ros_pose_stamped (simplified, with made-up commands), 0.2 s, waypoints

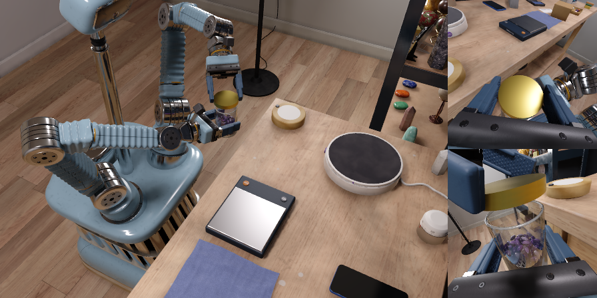R 355 80 861, 44 88 -17, 89 -45 0, 70. L 351 72 955, 49 -72 -48, -83 -56 0, 73. Camera 804 -837 1743, -32 63 -70, 89 46 1
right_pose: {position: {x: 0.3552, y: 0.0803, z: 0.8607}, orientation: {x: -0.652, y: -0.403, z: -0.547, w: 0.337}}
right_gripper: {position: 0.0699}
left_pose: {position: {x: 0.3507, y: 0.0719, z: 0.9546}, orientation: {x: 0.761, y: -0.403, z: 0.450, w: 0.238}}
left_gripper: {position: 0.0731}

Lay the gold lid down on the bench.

right_pose: {position: {x: 0.3472, y: 0.0493, z: 0.8640}, orientation: {x: -0.651, y: -0.404, z: -0.548, w: 0.336}}
right_gripper: {position: 0.0605}
left_pose: {position: {x: 0.3840, y: 0.0575, z: 0.9617}, orientation: {x: 0.764, y: -0.404, z: 0.446, w: 0.234}}
left_gripper: {position: 0.0632}
